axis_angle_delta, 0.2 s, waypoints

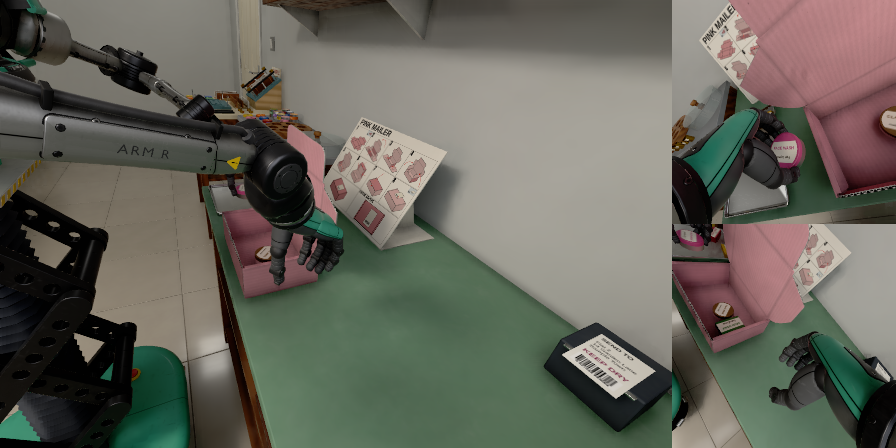R 445 -334 167, -12 8 -99, 87 49 -6, 43, tips 15 18 125, 21 76 125, 4 76 125, -12 77 122, -27 78 109. L 467 92 114, -1 0 -100, -99 -15 1, 52, tips 15 -13 124, 21 -80 125, 4 -79 126, -12 -74 122, -27 -76 109. Base. Camera 312 -688 457, 43 76 -49, 89 -44 9

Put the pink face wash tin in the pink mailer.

right position: 0.0 0.0 0.0; gripper: 4.3; thumb: 0.0 0.0 0.0; index: 0.0 0.0 0.0; ring: 0.0 -0.1 0.0; little: 0.0 -0.1 0.0
left position: 0.1 -5.5 0.6; rotation: -0.12 -0.02 -0.99 4.0; gripper: 3.7; thumb: 0.0 -1.7 -0.3; index: 0.0 0.8 -0.1; middle: 0.0 0.9 -0.2; ring: 0.0 0.0 0.0; little: 0.0 0.0 0.0
base: 0.0 0.0 0.0
